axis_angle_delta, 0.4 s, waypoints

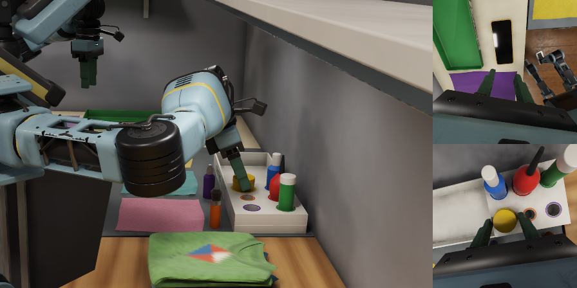R 532 -400 841, 34 -21 -92, -47 -88 3, 57. L 453 222 940, 0 0 -100, -71 -71 0, 40. Base. Camera -166 -1295 1239, 55 79 -28, 83 -56 5

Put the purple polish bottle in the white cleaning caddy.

right position: -1.2 0.8 3.2; rotation: -0.07 0.20 0.98 0.5; gripper: 5.3
base: 0.0 0.0 0.0
